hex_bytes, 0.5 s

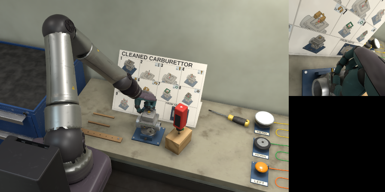R 2 989 1039, 5 98 -17, 80 6 59, 0, tips 17 35 107, 20 53 108, 6 45 65, -10 42 58, -22 42 52. Base. Camera 1097, 0 65 76, 100 0 0

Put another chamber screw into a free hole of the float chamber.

8088077F8800800800EAB7F877B8327F187E8148007F98198017FD817800800800800800800
